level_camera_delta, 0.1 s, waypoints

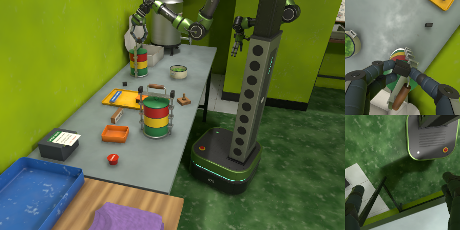R 516 654 2012, 0 100 0, -56 0 -83, 126, tips 0 -75 146, 12 74 147, -12 74 147. L -193 496 1720, 0 100 -1, -98 0 -18, 19, tips 0 18 146, 12 -20 147, -12 -15 145. Base. Camera 1566, 2 52 85, 100 -3 0

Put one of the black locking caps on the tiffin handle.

R500500500500500500500t500500500i500499500m500500500 L479501511501507501485t500497499i500506498m500500500 B500500500
